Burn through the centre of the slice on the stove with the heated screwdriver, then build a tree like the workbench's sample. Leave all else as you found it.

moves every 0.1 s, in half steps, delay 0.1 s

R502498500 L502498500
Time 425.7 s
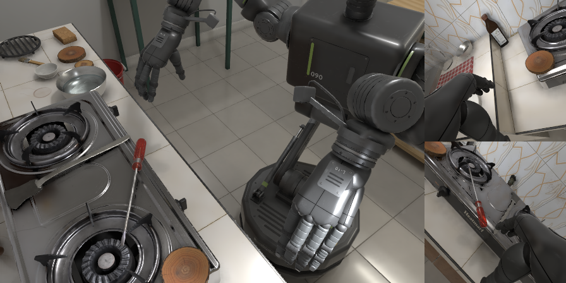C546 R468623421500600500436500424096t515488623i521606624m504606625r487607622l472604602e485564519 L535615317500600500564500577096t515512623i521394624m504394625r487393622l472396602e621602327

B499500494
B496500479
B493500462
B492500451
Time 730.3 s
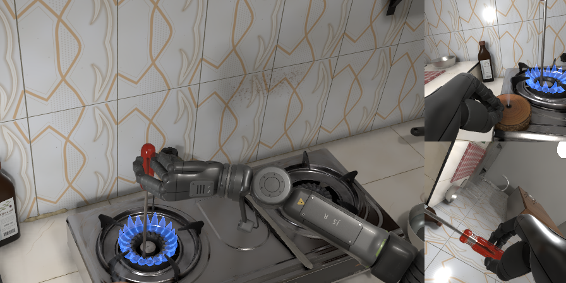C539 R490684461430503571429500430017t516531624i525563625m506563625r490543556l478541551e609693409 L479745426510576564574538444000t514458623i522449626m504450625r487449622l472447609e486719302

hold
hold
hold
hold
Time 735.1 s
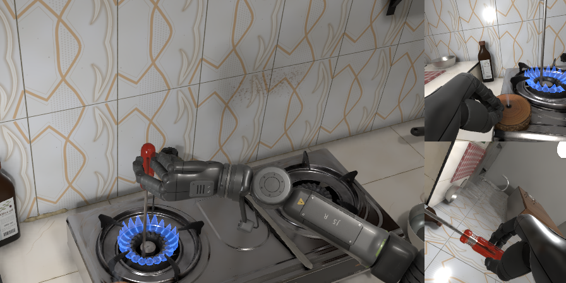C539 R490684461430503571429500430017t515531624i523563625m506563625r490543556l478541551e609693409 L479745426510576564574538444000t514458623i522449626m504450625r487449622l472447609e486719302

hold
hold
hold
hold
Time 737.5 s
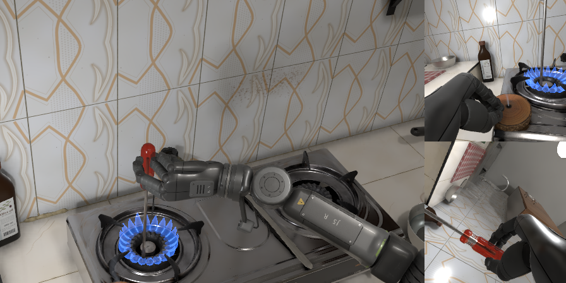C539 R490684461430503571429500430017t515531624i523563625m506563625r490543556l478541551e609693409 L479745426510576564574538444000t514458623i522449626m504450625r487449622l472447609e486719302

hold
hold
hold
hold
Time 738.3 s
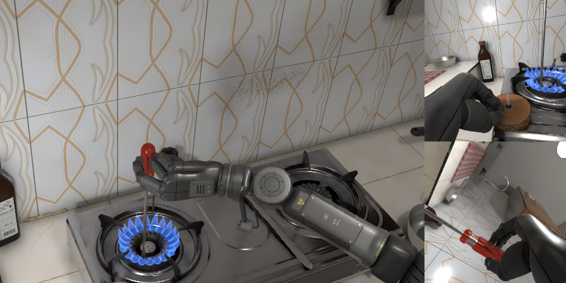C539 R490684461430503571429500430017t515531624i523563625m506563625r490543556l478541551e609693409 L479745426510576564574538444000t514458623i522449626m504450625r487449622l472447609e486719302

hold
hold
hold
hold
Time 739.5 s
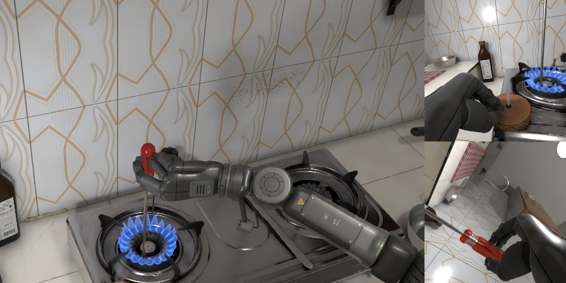C539 R490684461430503571429500430017t515531624i523563625m506563625r490543556l478541551e609693409 L479745426510576564574538444000t514458623i522449626m504450625r487449622l472447609e486719302

hold
hold
hold
hold
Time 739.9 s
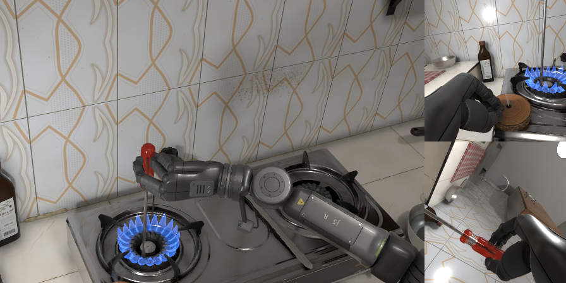C539 R490684461430503571429500430017t515531624i523563625m506563625r490543556l478541551e609693409 L479745426510576564574538444000t514458623i522449626m504450625r487449622l472447609e486719302

hold
hold
hold
hold
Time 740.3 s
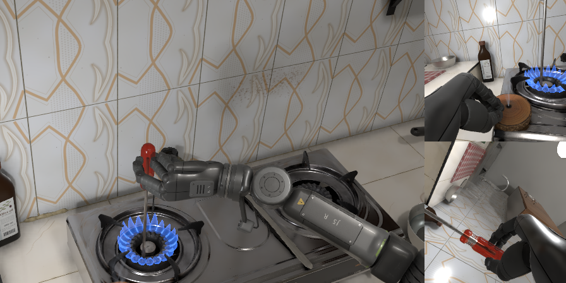C539 R490684461430503571429500430017t515531624i523563625m506563625r490543556l478541551e609693409 L479745426510576564574538444000t514458623i522449626m504450625r487449622l472447609e486719302

hold
hold
Ri499489497
hold
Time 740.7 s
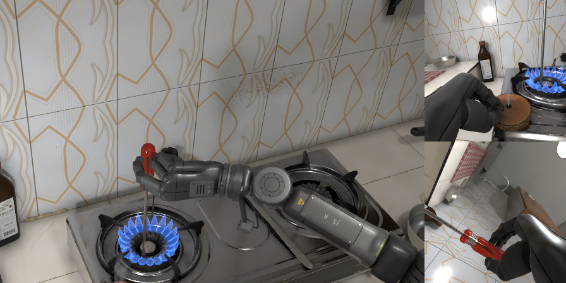C539 R490684461430503571429500430017t515531624i523563625m506563625r490543556l478541551e609693409 L479745426510576564574538444000t514458623i522449626m504450625r487449622l472447609e486719302

hold
hold
hold
hold
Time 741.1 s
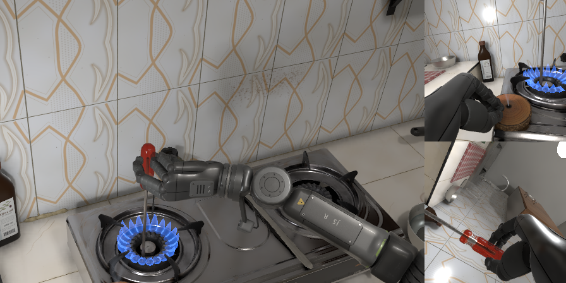C539 R490684461430503571429500430017t515531624i524563626m506563625r490543556l478541551e609693409 L479745426510576564574538444000t514458623i522449626m504450625r487449622l472447609e486719302

hold
hold
hold
hold
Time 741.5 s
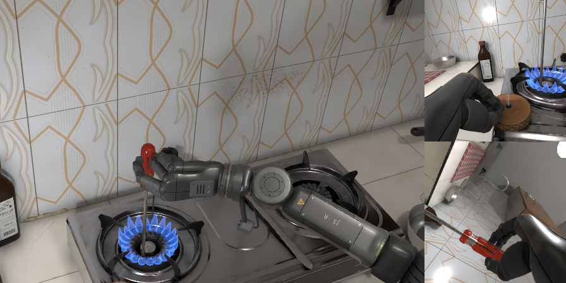C539 R490684461430503571429500430017t515531624i524563626m506563625r490543556l478541551e609693409 L479745426510576564574538444000t514458623i522449626m504450625r487449622l472447609e486719302

hold
hold
hold
hold
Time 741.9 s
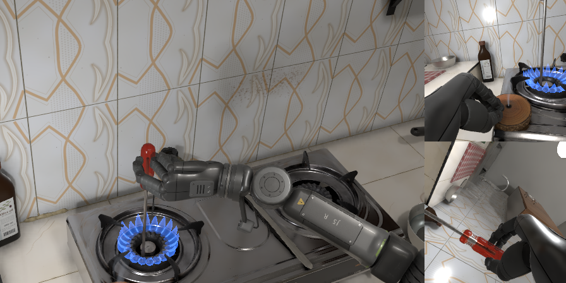C539 R490684461430503571429500430017t515531624i524563626m506563625r490543556l478541551e609693409 L479745426510576564574538444000t514458623i522449626m504450625r487449622l472447609e486719302

hold
hold
hold
hold
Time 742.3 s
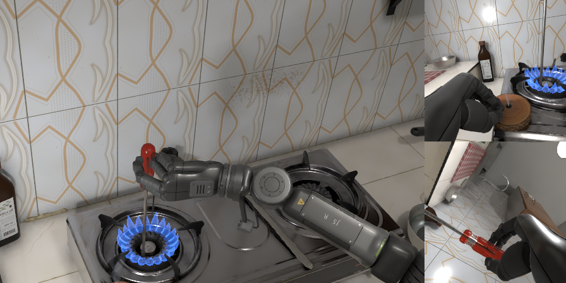C539 R490684461430503571429500430017t515531624i524563626m506563625r490543556l478541551e609693409 L479745426510576564574538444000t514458623i522449626m504450625r487449622l472447609e486719302

hold
hold
hold
hold
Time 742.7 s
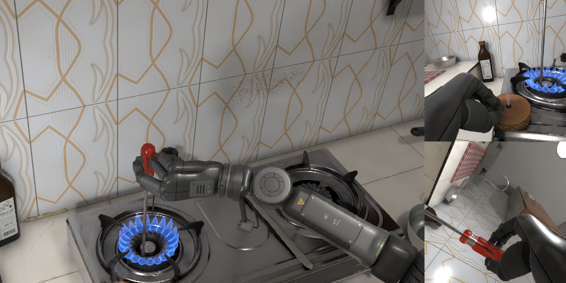C539 R490684461430503571429500430017t515531624i524563626m506563625r490543556l478541551e609693409 L479745426510576564574538444000t514458623i522449626m504450625r487449622l472447609e486719302

hold
hold
hold
hold
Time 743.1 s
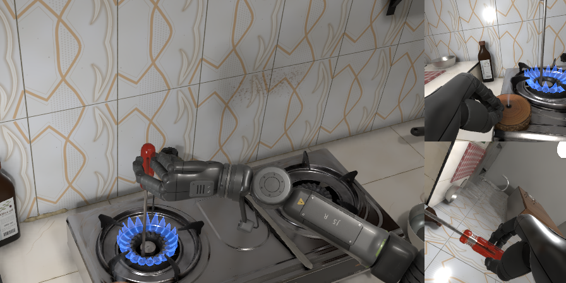C539 R490684461430503571429500430017t515531624i524563626m506563625r490543556l478541551e609693409 L479745426510576564574538444000t514458623i522449626m504450625r487449622l472447609e486719302

hold
hold
hold
hold
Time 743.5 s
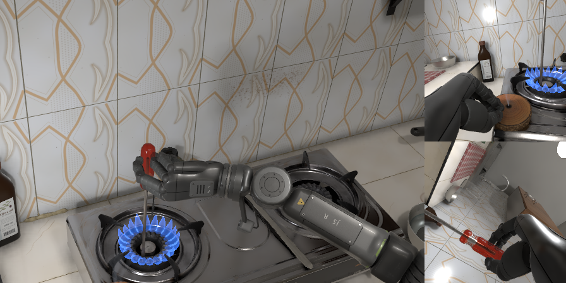C539 R490684461430503571429500430017t515531624i524563626m506563625r490543556l478541551e609693409 L479745426510576564574538444000t514458623i522449626m504450625r487449622l472447609e486719302

hold
hold
hold
hold
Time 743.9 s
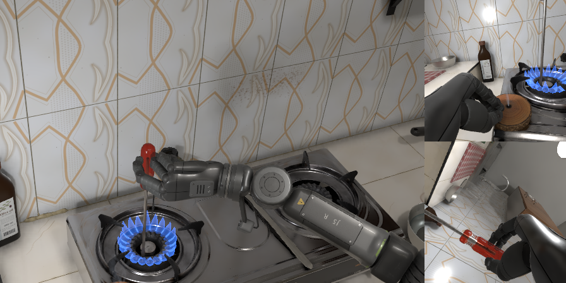C539 R490684461430503571429500430017t515531624i524563626m506563625r490543556l478541551e609693409 L479745426510576564574538444000t514458623i522449626m504450625r487449622l472447609e486719302

hold
hold
hold
hold
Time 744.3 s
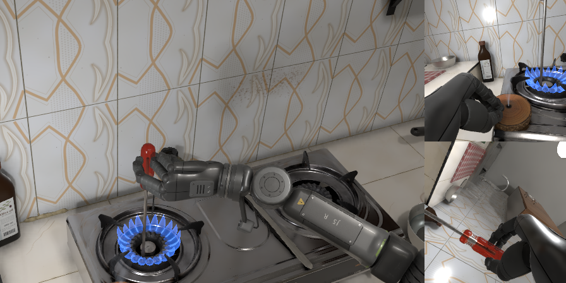C539 R490684461430503571429500430017t515531624i524563626m506563625r490543556l478541551e609693409 L479745426510576564574538444000t514458623i522449626m504450625r487449622l472447609e486719302

hold
hold
hold
hold
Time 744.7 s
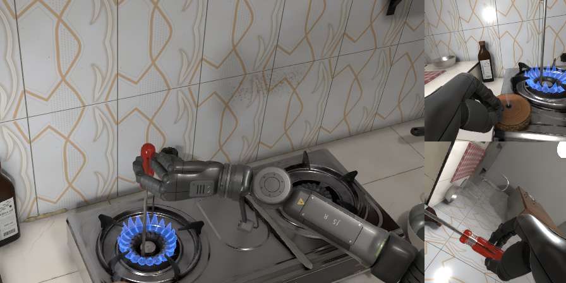C539 R490684461430503571429500430017t515531624i524563626m506563625r490543556l478541551e609693409 L479745426510576564574538444000t514458623i522449626m504450625r487449622l472447609e486719302

hold
hold
hold
hold
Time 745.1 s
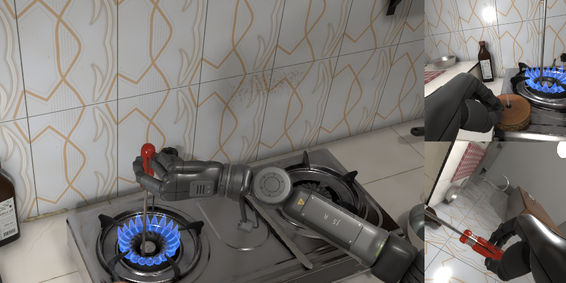C539 R490684461430503571429500430017t515531624i524563626m506563625r490543556l478541551e609693409 L479745426510576564574538444000t514458623i522449626m504450625r487449622l472447609e486719302

hold
hold
hold
hold
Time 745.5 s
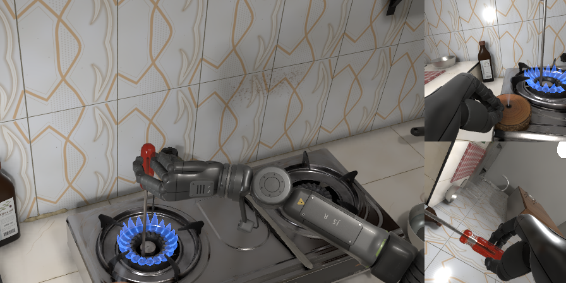C539 R490684461430503571429500430017t515531624i524563626m506563625r490543556l478541551e609693409 L479745426510576564574538444000t514458623i522449626m504450625r487449622l472447609e486719302

hold
hold
hold
hold
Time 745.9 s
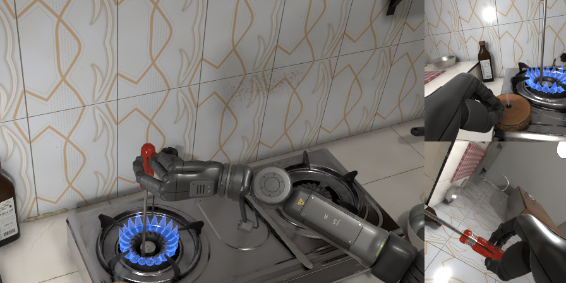C539 R490684461430503571429500430017t515531624i524563626m506563625r490543556l478541551e609693409 L479745426510576564574538444000t514458623i522449626m504450625r487449622l472447609e486719302

hold
hold
hold
hold
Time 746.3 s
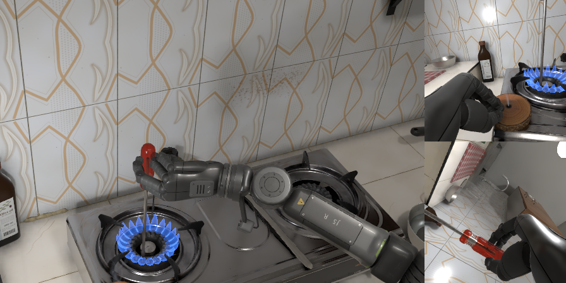C539 R490684461430503571429500430017t515531624i524563626m506563625r490543556l478541551e609693409 L479745426510576564574538444000t514458623i522449626m504450625r487449622l472447609e486719302

hold
hold
hold
hold
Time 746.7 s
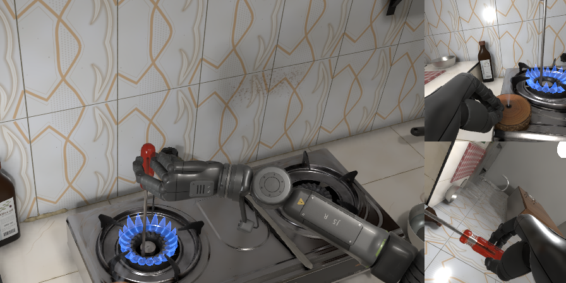C539 R490684461430503571429500430017t515531624i524563626m506563625r490543556l478541551e609693409 L479745426510576564574538444000t514458623i522449626m504450625r487449622l472447609e486719302

hold
hold
hold
hold
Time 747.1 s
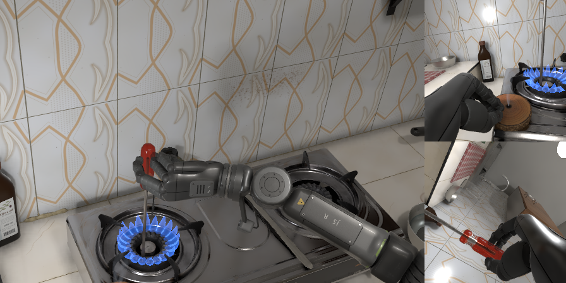C539 R490684461430503571429500430017t515531624i524563626m506563625r490543556l478541551e609693409 L479745426510576564574538444000t514458623i522449626m504450625r487449622l472447609e486719302

hold
hold
hold
hold
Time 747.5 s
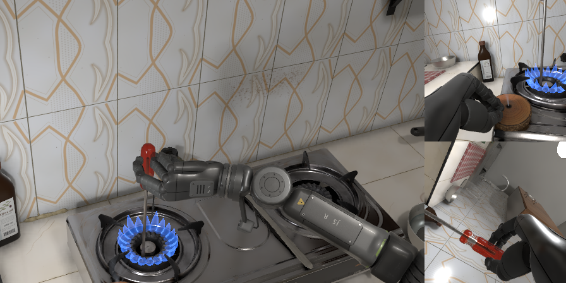C539 R490684461430503571429500430017t515531624i524563626m506563625r490543556l478541551e609693409 L479745426510576564574538444000t514458623i522449626m504450625r487449622l472447609e486719302

hold
hold
hold
hold
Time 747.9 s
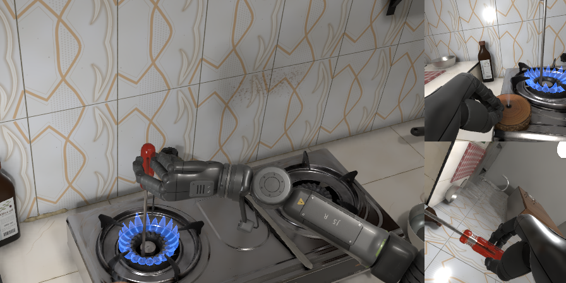C539 R490684461430503571429500430017t515531624i524563626m506563625r490543556l478541551e609693409 L479745426510576564574538444000t514458623i522449626m504450625r487449622l472447609e486719302

hold
hold
hold
hold
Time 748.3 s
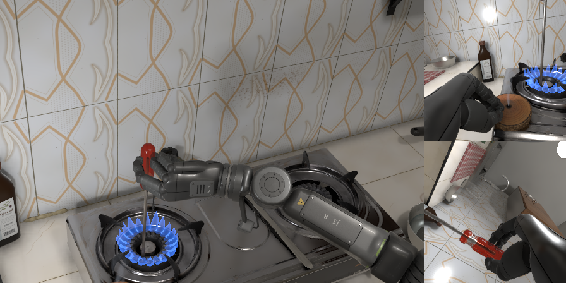C539 R490684461430503571429500430017t515531624i524563626m506563625r490543556l478541551e609693409 L479745426510576564574538444000t514458623i522449626m504450625r487449622l472447609e486719302

hold
hold
hold
hold
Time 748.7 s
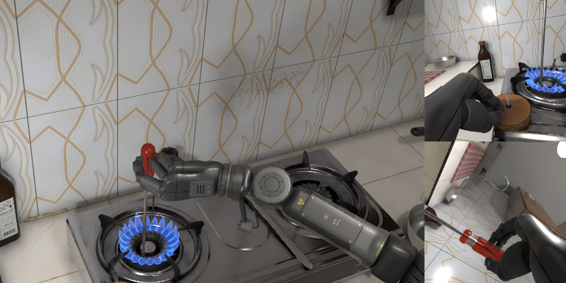C539 R490684461430503571429500430017t515531624i524563626m506563625r490543556l478541551e609693409 L479745426510576564574538444000t514458623i522449626m504450625r487449622l472447609e486719302

hold
hold
hold
hold
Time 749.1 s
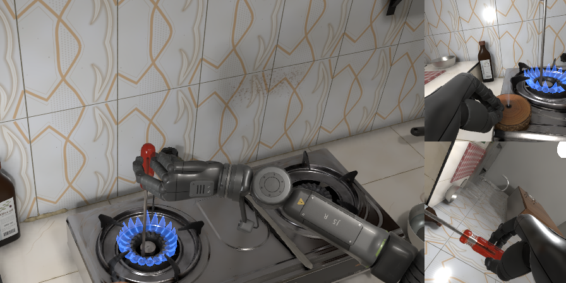C539 R490684461430503571429500430017t515531624i524563626m506563625r490543556l478541551e609693409 L479745426510576564574538444000t514458623i522449626m504450625r487449622l472447609e486719302

hold
hold
hold
hold
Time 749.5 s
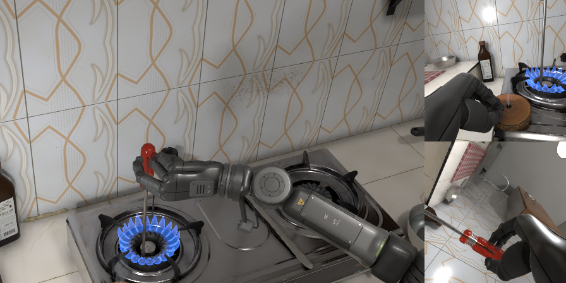C539 R490684461430503571429500430017t515531624i524563626m506563625r490543556l478541551e609693409 L479745426510576564574538444000t514458623i522449626m504450625r487449622l472447609e486719302

hold
hold
hold
hold
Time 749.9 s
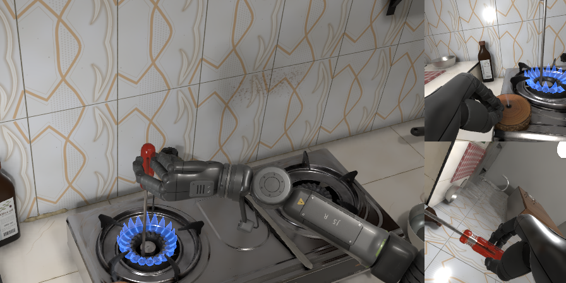C539 R490684461430503571429500430017t515531624i524563626m506563625r490543556l478541551e609693409 L479745426510576564574538444000t514458623i522449626m504450625r487449622l472447609e486719302

hold
hold
hold
hold
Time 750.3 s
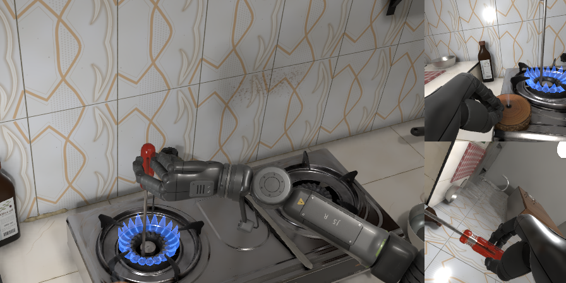C539 R490684461430503571429500430017t515531624i524563626m506563625r490543556l478541551e609693409 L479745426510576564574538444000t514458623i522449626m504450625r487449622l472447609e486719302

Rt502524491i499488496
hold
hold
hold
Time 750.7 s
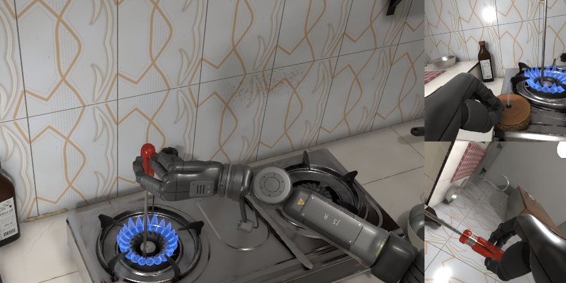C539 R490684461430503571429500430017t515531624i525563625m506563625r490543556l478541551e609693409 L479745426510576564574538444000t514458623i522449626m504450625r487449622l472447609e486719302

hold
hold
hold
hold
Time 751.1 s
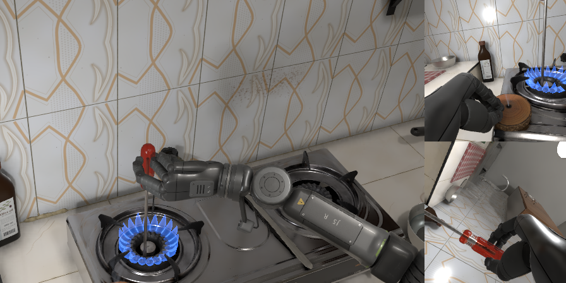C539 R490684461430503571429500430017t515531624i525563625m506563625r490543556l478541551e609693409 L479745426510576564574538444000t514458623i522449626m504450625r487449622l472447609e486719302

hold
hold
hold
hold
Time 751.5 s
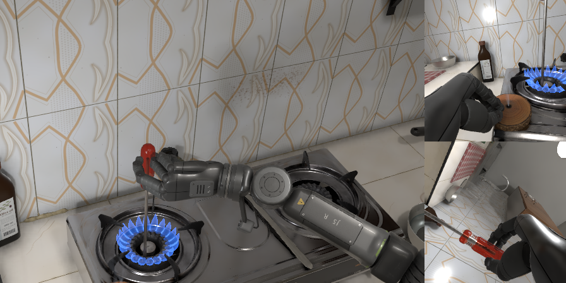C539 R490684461430503571429500430017t515531624i525563625m506563625r490543556l478541551e609693409 L479745426510576564574538444000t514458623i522449626m504450625r487449622l472447609e486719302

hold
hold
hold
hold
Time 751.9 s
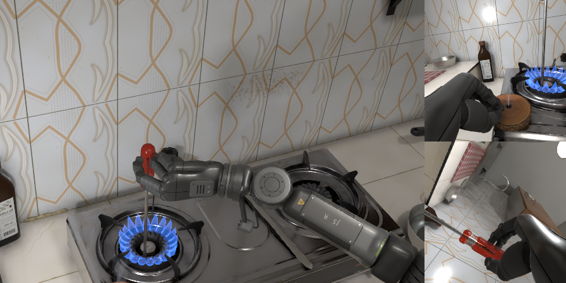C539 R490684461430503571429500430017t515531624i525563625m506563625r490543556l478541551e609693409 L479745426510576564574538444000t514458623i522449626m504450625r487449622l472447609e486719302

hold
hold
hold
hold
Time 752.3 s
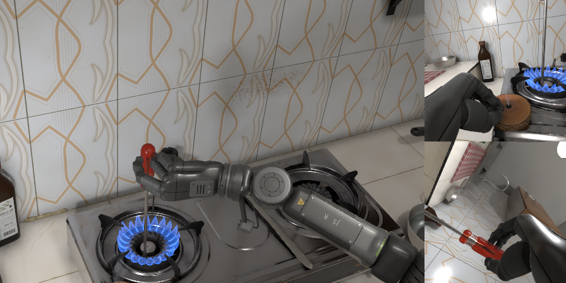C539 R490684461430503571429500430017t515531624i525563625m506563625r490543556l478541551e609693409 L479745426510576564574538444000t514458623i522449626m504450625r487449622l472447609e486719302

hold
hold
hold
hold
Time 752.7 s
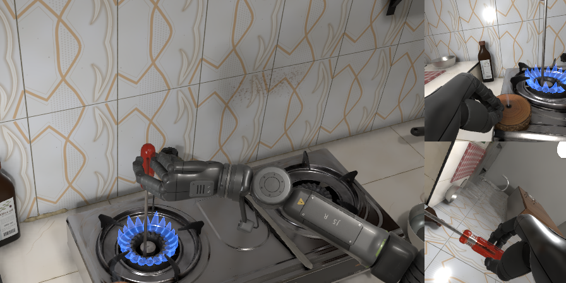C539 R490684461430503571429500430017t515531624i525563625m506563625r490543556l478541551e609693409 L479745426510576564574538444000t514458623i522449626m504450625r487449622l472447609e486719302

hold
hold
hold
hold
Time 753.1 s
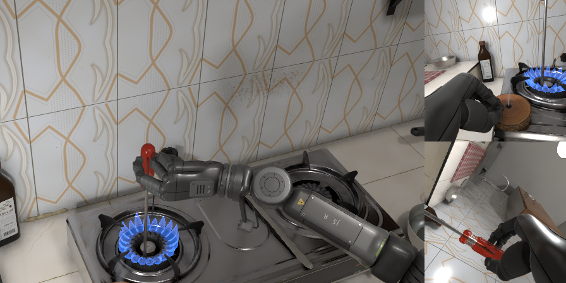C539 R490684461430503571429500430017t515531624i525563625m506563625r490543556l478541551e609693409 L479745426510576564574538444000t514458623i522449626m504450625r487449622l472447609e486719302

hold
hold
hold
Rt503524491i497488496
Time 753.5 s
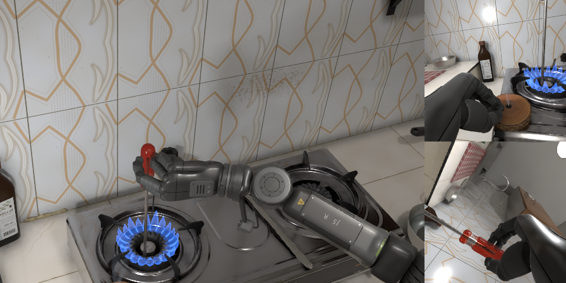C539 R490684461430503571429500430017t515531624i525563625m506563625r490543556l478541551e609693409 L479745426510576564574538444000t514458623i522449626m504450625r487449622l472447609e486719302

R504494497
R500480488500498500500
R497466474500496500500
R490466455500488500500
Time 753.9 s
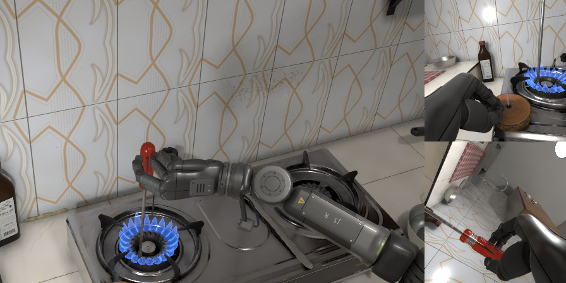C539 R489681459429503570430500429017t516531624i524563626m506563625r490543556l478541551e609691409 L479745426509576564574538444000t514458623i522449626m504450625r487449622l472447609e486719302

R486474439500480500500
R480484428498474502500
R480492426498472502500
R483504432498474500500
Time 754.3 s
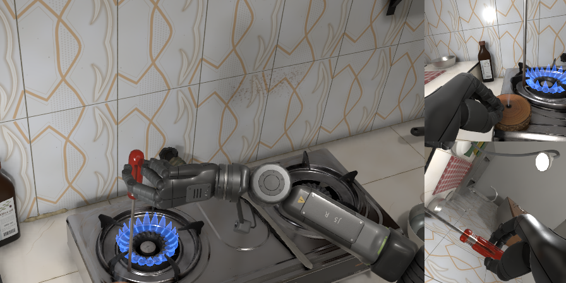C539 R485678446420503559441499420017t516531624i524563626m506563625r490543556l478541551e608691408 L479745426509576564574538444000t514458623i522449626m504450625r487449622l472447609e486719302

R486508439498478500500
R491514459498486500500e486522488
R495514474
R498512488500498500500
